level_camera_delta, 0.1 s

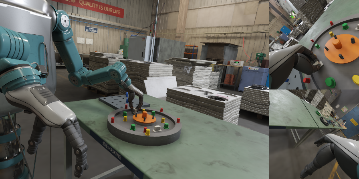R -131 205 288, 0 100 0, 94 0 -34, 96, tips 15 -12 123, 21 106 124, 4 106 125. L 26 288 847, 0 100 0, -88 0 -47, 6, tips 16 -36 124, 24 -57 125, 7 -57 125. Base. Camera 342, 2 21 98, 100 -9 0

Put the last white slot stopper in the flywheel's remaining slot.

R501500500 L499505500500500500494t503478491i498511496m498512494 B500500500
